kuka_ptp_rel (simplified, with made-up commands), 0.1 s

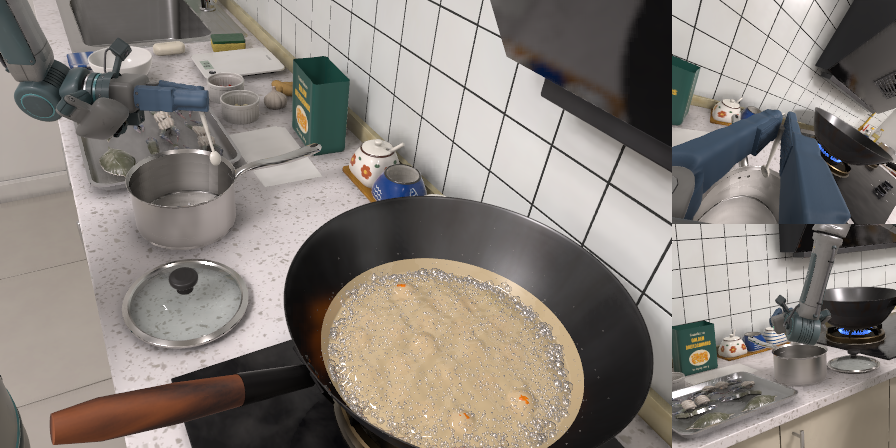R joints -11 50 113 -95 89 -29, 578 -143 1074, 28 -96 1, -94 -27 21, 5. Torso joints 262. Camera -142 -592 1470, 76 23 -61, 32 -94 6

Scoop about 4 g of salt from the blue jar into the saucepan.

PTP_REL {A1 2.09, A2 -0.63, A3 -1.32, A4 0.13, A5 -1.90, A6 0.60}
GRIP(0.0)
